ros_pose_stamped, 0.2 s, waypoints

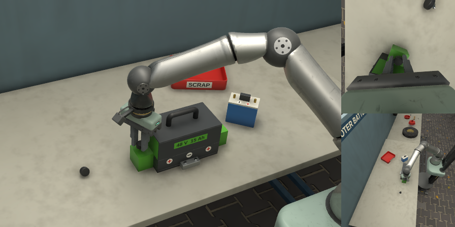R 466 450 923, 0 0 -100, 88 48 0, 24. Camera -519 916 1918, 68 -39 -63, -45 -89 6
pose: {position: {x: 0.4656, y: 0.4497, z: 0.9231}, orientation: {x: 0.511, y: 0.859, z: 0.002, w: 0.001}}
gripper: {position: 0.0243}

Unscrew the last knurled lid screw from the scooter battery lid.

pose: {position: {x: 0.4633, y: 0.4489, z: 0.9231}, orientation: {x: 0.340, y: 0.941, z: 0.002, w: 0.001}}
gripper: {position: 0.0184}
